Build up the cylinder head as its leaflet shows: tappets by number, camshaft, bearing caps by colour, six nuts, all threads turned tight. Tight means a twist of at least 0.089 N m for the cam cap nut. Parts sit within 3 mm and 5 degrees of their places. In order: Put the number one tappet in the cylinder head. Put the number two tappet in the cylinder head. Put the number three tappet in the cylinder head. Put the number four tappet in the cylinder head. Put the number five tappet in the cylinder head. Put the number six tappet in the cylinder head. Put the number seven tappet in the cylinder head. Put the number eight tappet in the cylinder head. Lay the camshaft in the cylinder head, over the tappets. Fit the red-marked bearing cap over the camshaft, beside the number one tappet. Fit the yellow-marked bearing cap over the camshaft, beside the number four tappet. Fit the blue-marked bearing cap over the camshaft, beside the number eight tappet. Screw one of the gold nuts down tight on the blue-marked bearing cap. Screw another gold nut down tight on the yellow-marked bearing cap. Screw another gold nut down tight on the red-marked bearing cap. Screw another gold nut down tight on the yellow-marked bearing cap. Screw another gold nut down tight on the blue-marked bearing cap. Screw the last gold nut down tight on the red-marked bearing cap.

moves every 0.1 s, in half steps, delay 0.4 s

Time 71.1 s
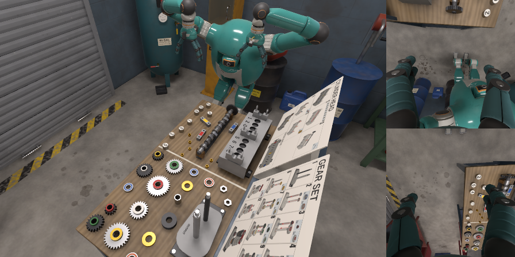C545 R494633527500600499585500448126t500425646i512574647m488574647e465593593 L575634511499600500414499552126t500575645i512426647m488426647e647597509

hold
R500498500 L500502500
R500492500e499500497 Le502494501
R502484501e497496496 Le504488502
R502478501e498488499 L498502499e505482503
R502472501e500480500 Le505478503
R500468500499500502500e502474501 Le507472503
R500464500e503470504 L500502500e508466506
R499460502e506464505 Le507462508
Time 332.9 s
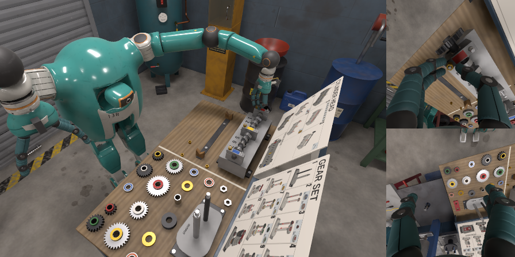C545 R415605333501600500569500573126t500425646i512574647m488574647e346573344 L581664458501600500534500406017t500518645i512484646m488483647e522601505

L502500501t500497500i500503500m500504500
L505500504500498500500t500496500i500504500m500505500
L507502508500496500500t500496500i500504500m500505500
L506502507500496500500t500496500i500504500m500505500
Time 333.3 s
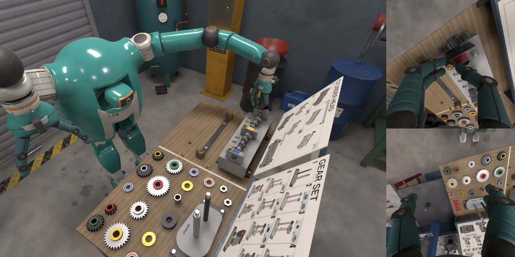C545 R415605333501600500569500573126t500425646i512574647m488574647e346573344 L581664458500600500542500409017t500518645i512484646m488483647e522601504

Lt500496500i500504500m500505500
L500500500500502500500t500501500i500504500m500500499
L500500500500506500500i500504500m500500499
Li500505500
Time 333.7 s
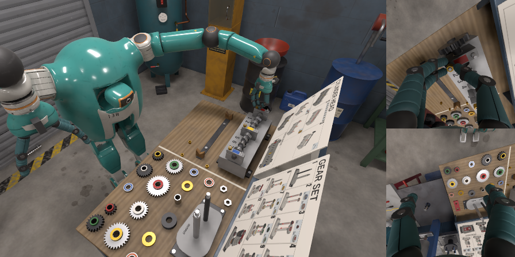C545 R415605333501600500569500573126t500425646i512574647m488574647e346573344 L582664459500600500543500410010t500514645i512487646m488487647e522601504

Lt500499500i500499500m500501500
Lt500492497i500503498m500506498
Lt500486494i500507496m500511496
Lt500483492i500511495m500514494
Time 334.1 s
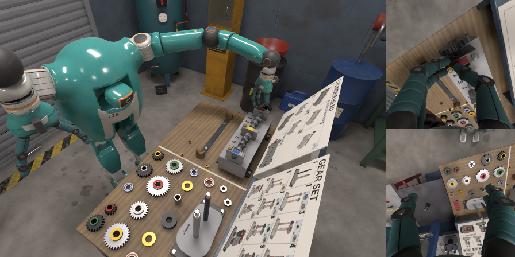C545 R415605333501600500569500573126t500425646i512574647m488574647e346573343 L582664459500600500542500409008t500514646i512492646m488487647e522601504

Lt500485493i500508496
Lm500514494
Lm500515494
Li500503499
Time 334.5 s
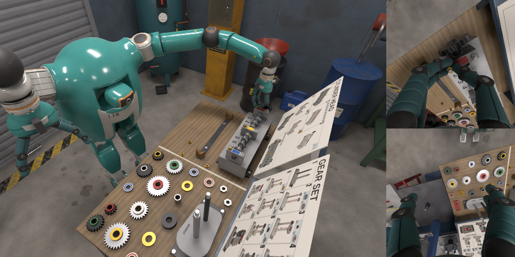C545 R415605333501600500569500573126t500425646i512574647m488574647e346573344 L582664459501600500542500409001t500511644i512498644m488488646e522601504

L500500500500506500500
L501500498500540500500
L501500498500578500500
L500500496500596500500
L500500496498598499500
L497500496498602499500e501496498
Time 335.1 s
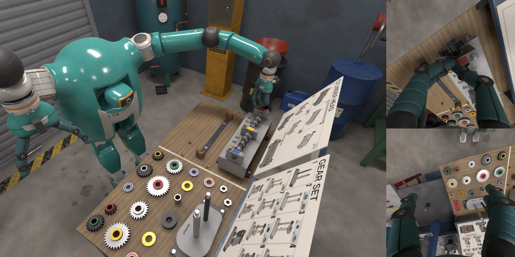C545 R415605333501600500569500573126t500425646i512574647m488574647e346573344 L582664459500600500540500408000t500511644i512502642m488488647e522601504

L494502495500602500500t500488495m500516493
L491502496500600500500t500487494m500514494
L490504498500598500500
L494508499500594500500
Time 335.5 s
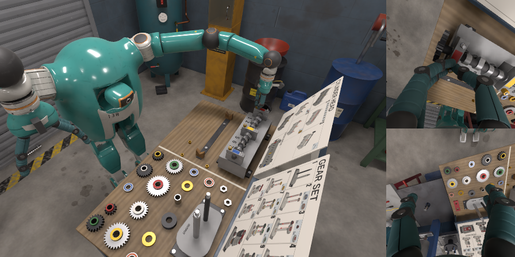C545 R415605333501600500569500573126t500425646i512574647m488574647e346573344 L582664458501600500476500403000t500510644i512501642m488488647e522602503

L496508500500584500500
L495508502502552501500
L496510505502518501500t500491495m500509497
hold
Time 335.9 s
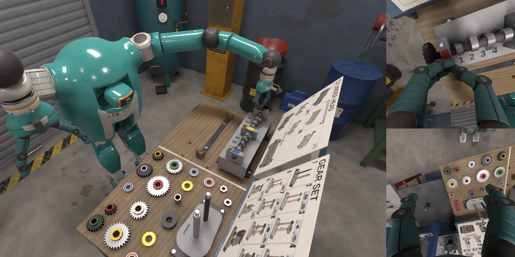C545 R415606333501600500569499573126t500425646i512574647m488574647e346573344 L581663457500600499416500446000t500506643i512500643m488489647e522602503

Lt500489495i500505498m500510497
hold
L496508505t500494497i500500499m500505498
Lt500504500i500491502m500497501
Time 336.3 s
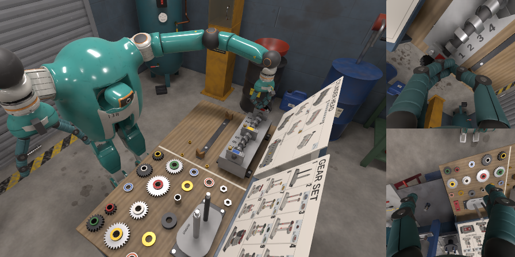C545 R415606333501600500569499573126t500425646i512574647m488574647e346573343 L581663456501600500401501483000t500506643i512500643m488493644e522602503

L497508505t500511502i500485503m500492502
Lt500513503i500486503m500491503
Lt500511503m500491503
Lm500494501
Lt500501500m500499500
Lt500499499
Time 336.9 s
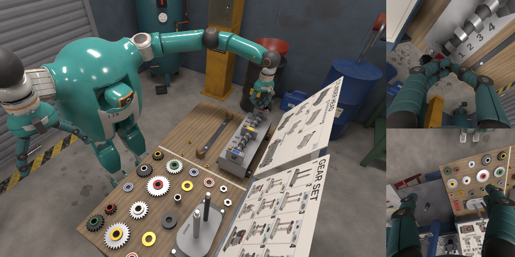C545 R415606333501600500569499573126t500425646i512574647m488574647e346573343 L581664457500600500401500483006t500512644i512490645m488488645e522602503

hold
L500498500t500499500
L500496500
L500494500
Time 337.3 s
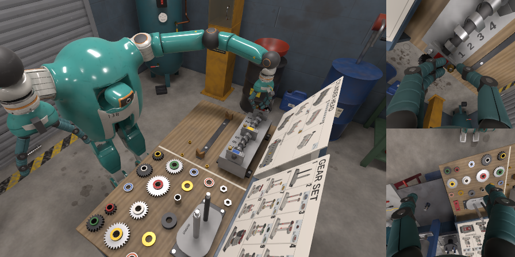C545 R415605333501600500569499573126t500425646i512574647m488574647e346573344 L581664457500600500401500483019t500519646i512484646m488482647e522602504

Lm500501500
hold
hold
L493482497500496500500t500508500i500492500m500492500
L478466490500488500500
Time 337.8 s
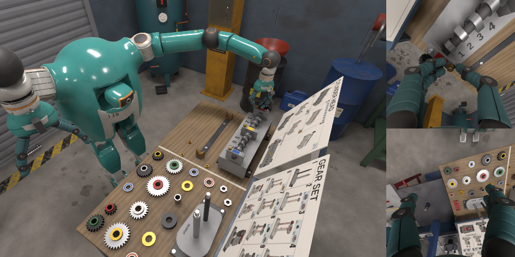C545 R415605333501600500569500573126t500425646i512574647m488574647e346573344 L581663457500600500401500483018t500518646i512484646m488483647e522602504

L447482475500470500500i500493500
L418510462502454501500
L402526454502444501500
L397530452500440500500e498490514
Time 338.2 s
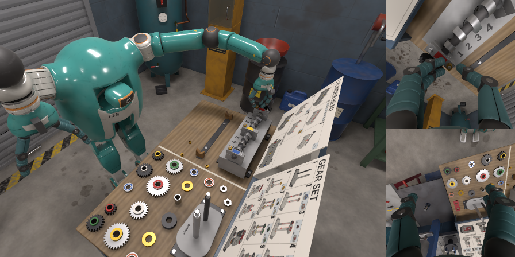C545 R415605333501600500569500573126t500425646i512574647m488574647e346573344 L580660456500600500402500480025t500522646i512480646m488480647e522601504

L393532450500438500500
L396532449499436502500
L396532449499438502500
L396532449501438503500
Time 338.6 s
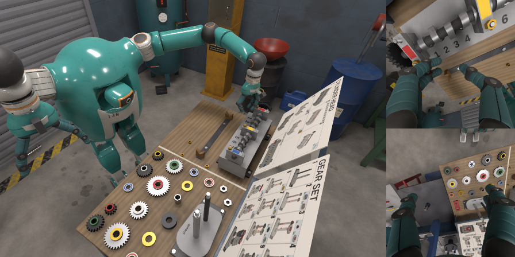C545 R415605333501600500569500573126t500425646i512574647m488574647e346573344 L561663447501600500415501448033t500526646i512475647m488475647e521598510

L396532449500438500500
L394532448500436500500e502504453
L396532449500436500500e500504443
L396532449500438500500
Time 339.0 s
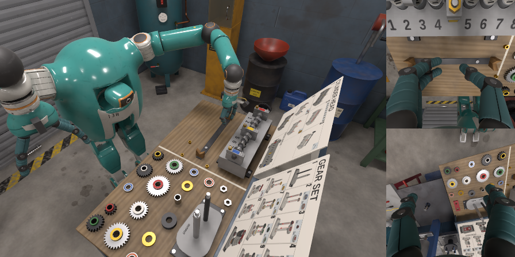C545 R415605333501600500569500573126t500425646i512574647m488574647e346573343 L538670436501600500447500415033t500526646i512475647m488475647e521598508

L396534449499438502500
L399532451499438502500
L405538453500444500500
L419544460500452500500
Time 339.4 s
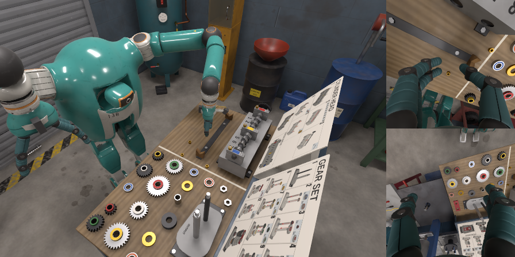C545 R415605333501600500569500573126t500425646i512574647m488574647e346573344 L515677424501600500492500400033t500526646i512475647m488475647e522599498

L449548476500468500500
L480544491500486500500
L496528498
hold
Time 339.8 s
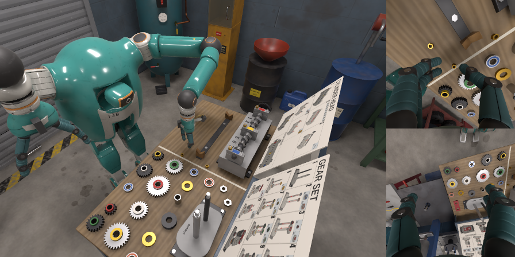C545 R415605333501600500569500573126t500425646i512574647m488574647e346573344 L493685413500600500534500406033t500526646i512475647m488475647e520604482

hold
hold
hold
hold
